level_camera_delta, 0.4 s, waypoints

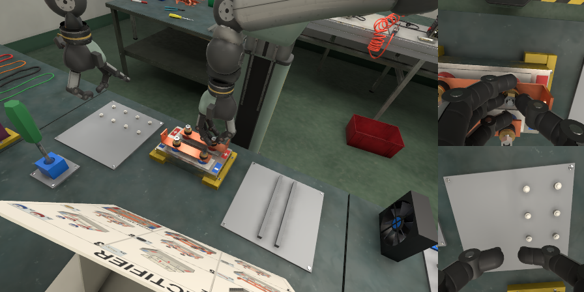R -298 391 535, 0 100 -1, 45 1 89, 13, tips 0 -16 129, 23 102 129, 0 14 130, -23 101 130. L 41 430 449, 2 100 0, 90 -1 -44, 10, tips 0 13 144, 23 -3 145, 0 -14 147, -23 -4 145. Base. Camera 517, 9 72 69, 99 -12 0

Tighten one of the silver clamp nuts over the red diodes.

R500500500500500500499t500501499i500500500m500500500r500501499 L499500502500609500490t500491497i500501499m500508497r500501500
